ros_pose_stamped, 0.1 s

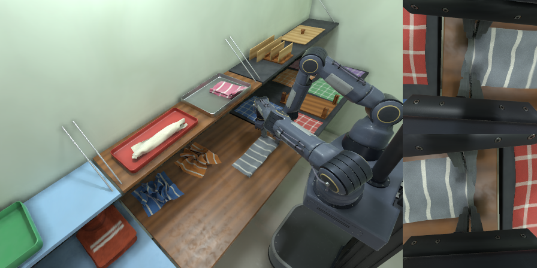R 445 -143 25, 16 0 -99, 1 -100 0, 4. L 533 -142 26, -19 0 -98, -1 100 0, 2. Base. Camera 45 778 1013, 56 -47 -69, -71 -70 -10
right_pose: {position: {x: 0.4449, y: -0.1427, z: 0.0252}, orientation: {x: 0.997, y: 0.006, z: 0.079, w: 0.001}}
right_gripper: {position: 0.0041}
left_pose: {position: {x: 0.5326, y: -0.1423, z: 0.0262}, orientation: {x: 0.004, y: -0.996, z: 0.002, w: 0.095}}
left_gripper: {position: 0.0023}
base: {forward: 0.0000, left: 0.0000, turn_left: 0.000}

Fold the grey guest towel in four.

right_pose: {position: {x: 0.4433, y: -0.1387, z: 0.0339}, orientation: {x: 0.997, y: 0.010, z: 0.079, w: 0.000}}
right_gripper: {position: 0.0022}
left_pose: {position: {x: 0.5304, y: -0.1381, z: 0.0351}, orientation: {x: 0.011, y: -0.995, z: 0.002, w: 0.095}}
left_gripper: {position: 0.0013}
base: {forward: 0.0000, left: -0.0003, turn_left: 0.000}
